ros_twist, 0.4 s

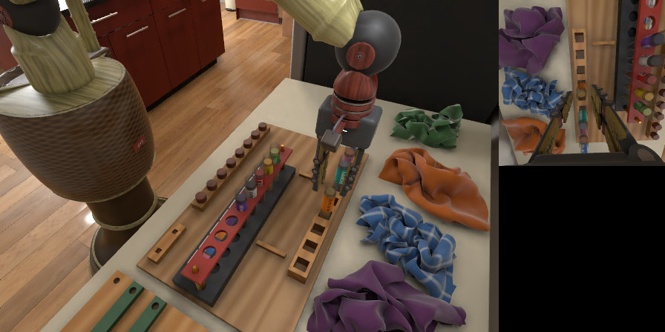R 779 -119 150, -1 0 -100, -98 21 1, 39. Camera 759 -543 595, -25 67 -70, 95 31 -4

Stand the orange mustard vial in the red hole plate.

twist: {linear: {x: 0.001, y: 0.001, z: -0.055}, angular: {x: 0.00, y: 0.01, z: 0.00}}
gripper: {position: 0.015}
